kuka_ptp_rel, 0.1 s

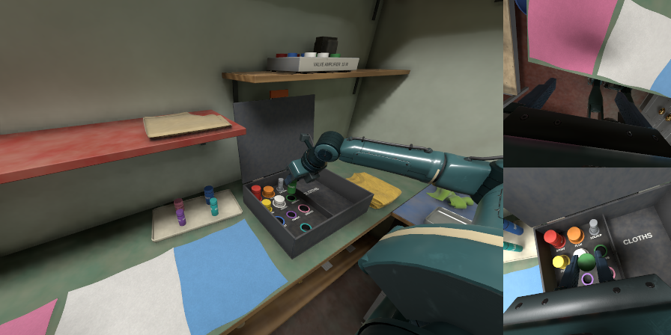R joints 75 91 -76 113 71 -59 -146, 469 -456 143, 56 -6 -82, -11 -99 0, 28. L joints 110 70 -91 129 -73 100 -120, 330 269 210, 0 0 -100, 0 -100 0, 110. Torso joints 366. Base. Head -33 30. Camera 105 -49 497, 73 -47 -50, -55 -84 0

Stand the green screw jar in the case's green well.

R: PTP_REL {A1 -1.20, A2 0.05, A3 -0.84, A4 -0.82, A5 -1.03, A6 1.75, A7 0.88}
R: GRIP(23.0)
